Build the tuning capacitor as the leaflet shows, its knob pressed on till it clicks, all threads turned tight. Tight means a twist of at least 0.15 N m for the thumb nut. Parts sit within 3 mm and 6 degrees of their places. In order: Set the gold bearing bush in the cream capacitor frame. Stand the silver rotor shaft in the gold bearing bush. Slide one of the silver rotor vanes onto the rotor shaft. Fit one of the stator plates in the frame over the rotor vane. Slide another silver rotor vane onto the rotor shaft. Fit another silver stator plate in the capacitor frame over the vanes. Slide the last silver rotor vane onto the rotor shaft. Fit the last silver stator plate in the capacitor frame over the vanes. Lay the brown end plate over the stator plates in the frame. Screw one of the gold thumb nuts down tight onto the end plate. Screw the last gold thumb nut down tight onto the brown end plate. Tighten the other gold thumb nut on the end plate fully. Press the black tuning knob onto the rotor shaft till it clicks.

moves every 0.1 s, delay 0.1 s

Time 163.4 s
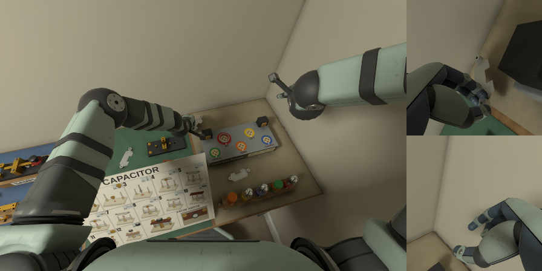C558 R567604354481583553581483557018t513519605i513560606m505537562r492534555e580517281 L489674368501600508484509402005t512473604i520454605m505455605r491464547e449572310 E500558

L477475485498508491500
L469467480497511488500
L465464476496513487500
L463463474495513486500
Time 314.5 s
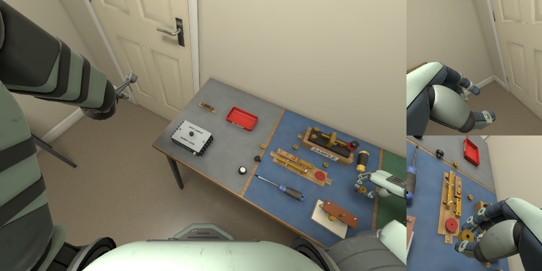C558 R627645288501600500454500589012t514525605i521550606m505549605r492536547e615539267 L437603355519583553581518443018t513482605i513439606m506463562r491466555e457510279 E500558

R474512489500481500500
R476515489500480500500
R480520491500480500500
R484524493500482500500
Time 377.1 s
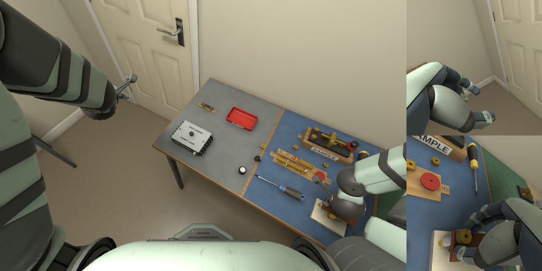C558 R614664284496600500592503538028t512519604i519559605m506560605r492534555e611550281 L437603355519583553581518443018t513482605i513439606m506463562r491466555e457510279 E500558

R499499499501478500500
R499499499501478500500
R499499499501478500500
R499499501501477500500
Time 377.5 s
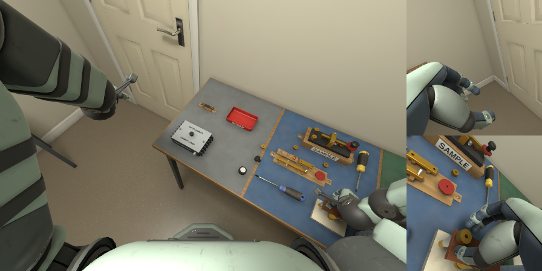C558 R614664284497600499579503561028t512519604i519559605m506560605r492534555e616548273 L437603355519583553581518443018t513482605i513439606m506463562r491466555e457510279 E500558

R498499501501477500500
R499499501501470500500
R499499500502457500500
R499499499503446500500
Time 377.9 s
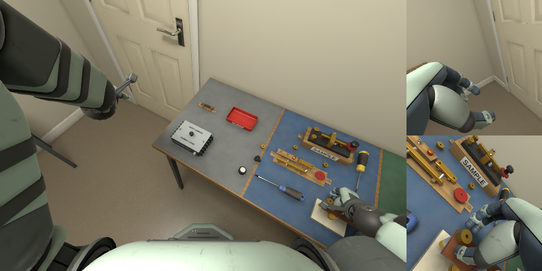C558 R614664284496600499546503589028t512519604i519559605m506560605r492534555e621551266 L437603355519583553581518443018t513482605i513439606m506463562r491466555e457510279 E500558

R498499499503443500500
R498499499502442500500
R498499500502442500500
R497499500502442500500e495506513
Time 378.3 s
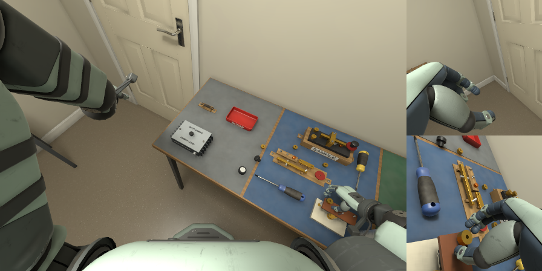C558 R614664284497600500467499594028t512519604i519559605m506560605r492534555e620554269 L437603355519583553581518443018t513482605i513439606m506463562r491466555e457510279 E500558

R497499499501443500500
R498498498501443500500
R499498498501443500500
R499499498502442500500
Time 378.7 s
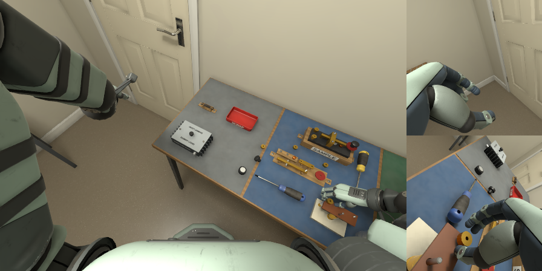C558 R614664284497600500409497540028t512519604i519559605m506560605r492534555e615557278 L437603355519583553581518443018t513482605i513439606m506463562r491466555e457510279 E500558

R498499499502443500500
R498499499501443500500
R498499499501443500500
R498499499501456500500
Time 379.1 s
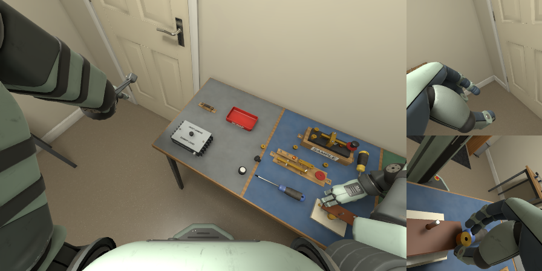C558 R614664284497600500409497460028t512519604i519559605m506560605r492534555e601563295 L437603355519583553581518443018t513482605i513439606m506463562r491466555e457510279 E500558

R498499499501477500500
hold
hold
hold
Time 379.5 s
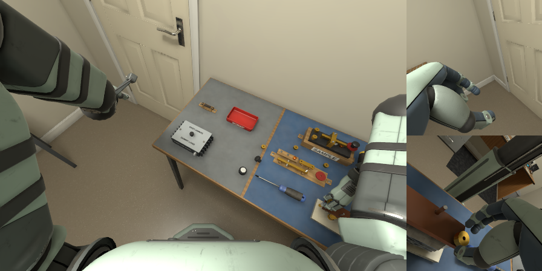C558 R614664283497600500425497434028t512519604i519559605m506560605r492534555e595565299 L437603354519583553581518443018t513482605i513439606m506463562r491466555e458510278 E500558

hold
hold
R498499501
hold
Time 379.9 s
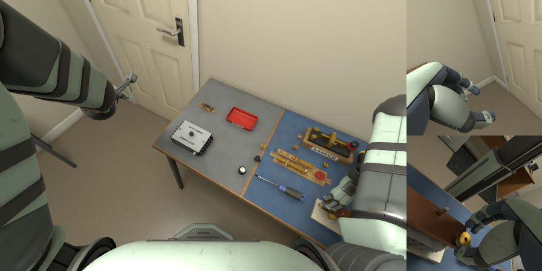C558 R614664284497600500425497434028t512519604i519559605m506560605r492534555e595565299 L437603355519583553581518443018t513482605i513439606m506463562r491466555e457510278 E500558

hold
hold
R500500498500500498500t500502500i500497500m499497500
R501502499500500496500t500504500i500495500m499495500
